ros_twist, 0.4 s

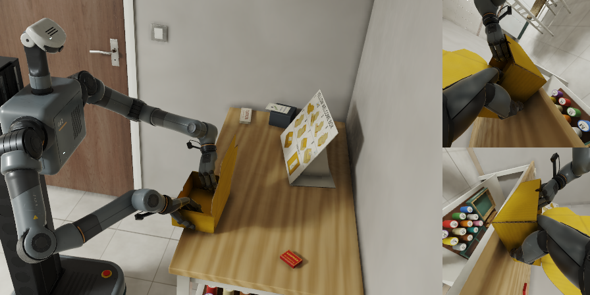R 574 -84 807, 67 -12 -73, 21 98 3, 7, tips 16 37 123, 25 61 123, 6 61 124, -14 62 121. L 605 148 801, 35 -12 -93, 9 99 -10, 5, tips 17 -34 123, 24 -55 122, 6 -58 123, -14 -59 120. Base. Camera 753 -1262 1870, -7 85 -53, 99 12 6

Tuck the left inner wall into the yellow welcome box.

right_twist: {linear: {x: 0.000, y: 0.000, z: 0.000}, angular: {x: 0.00, y: 0.00, z: 0.00}}
right_gripper: {position: 0.000}
right_thumb: {thumb_x: 0.000, thumb_y: 0.000, thumb_z: 0.000}
right_index: {index_x: 0.000, index_y: 0.000, index_z: 0.000}
right_middle: {middle_x: 0.000, middle_y: 0.000, middle_z: 0.000}
right_ring: {ring_x: 0.000, ring_y: 0.000, ring_z: 0.000}
left_twist: {linear: {x: 0.004, y: -0.001, z: 0.001}, angular: {x: 0.08, y: -0.77, z: 0.06}}
left_gripper: {position: 0.000}
left_thumb: {thumb_x: -0.003, thumb_y: 0.016, thumb_z: 0.007}
left_index: {index_x: 0.003, index_y: -0.013, index_z: 0.003}
left_middle: {middle_x: 0.000, middle_y: -0.001, middle_z: 0.003}
left_ring: {ring_x: 0.000, ring_y: -0.003, ring_z: 0.002}
cmd_vel: {linear: {x: 0.000, y: 0.000}, angular: {z: 0.000}}
